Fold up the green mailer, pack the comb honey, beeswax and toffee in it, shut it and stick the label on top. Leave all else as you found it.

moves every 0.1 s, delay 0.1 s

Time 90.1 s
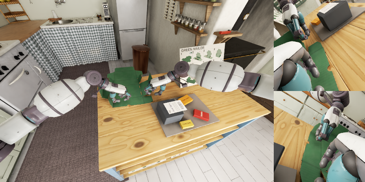C545 R529627372477597500403477501013t524535633i526582635m508554593e645558299 L475635363510599502402510481011t524464633i526420636m509445593e372590276 E487545

R499499500
hold
hold
hold
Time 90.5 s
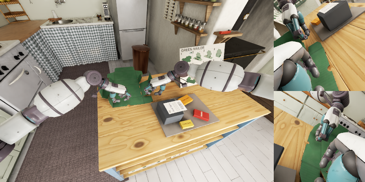C545 R529627372477597500403477501013t524535633i526582635m508554593e645558299 L475635363510599502402510481011t524464633i526420636m509445593e372590276 E487545

R500514500 L501516500t500502500i500498500
R500527499e496507502 L501530501
R500530499 L501526500
R500521501
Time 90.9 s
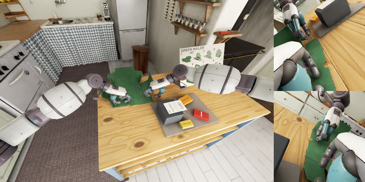C545 R528634372477597500403477501013t524535633i526582635m508554593e644560300 L475640364510599502402510480011t525463631i526419635m509445593e373593276 E487545

R496513500 Lt500503503
R490505500 Lt500503504
R487501499
R487500499 Lt500504505
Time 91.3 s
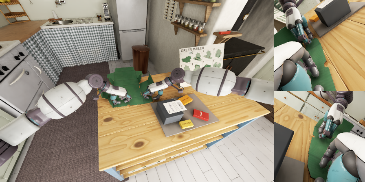C545 R526638372478597500403478501014t524533634i526582635m508554593e642562302 L475640364509600502402510480011t524463630i526419635m509445593e373592276 E487545

R490495500
R491489500 Lt500505506
R490482500t501505498 Li499499501
R486478499t502507497e499491504
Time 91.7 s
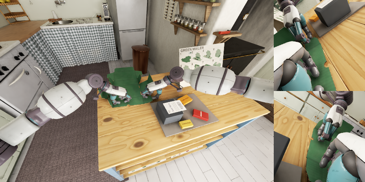C545 R524635372478597500403478501017t523530636i526582635m508554593e641562302 L474640364509600502402509480012t524464631i526419635m509445593e372592276 E487545

R482479498t502508496e497489507 Lt499505506
R478484498 Lt500505506
R471494497499500502500t502509497
R466502496499500505500 L500514501t500506506
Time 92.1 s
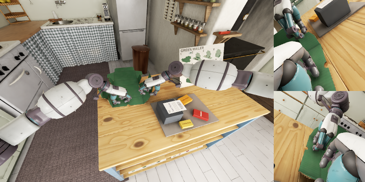C545 R516624372477597500403477501011t524536629i526582635m508554593e640558306 L474640364509600502402509480012t524464633i526418636m509445593e372592277 E487545

R466506496499500509500t501504501 Li500500499
R470507496499500513500t501498504 Lt500508506
R475504498500501517500t500496504 Lt500509506
R479503498500501518500t500496503e497528492
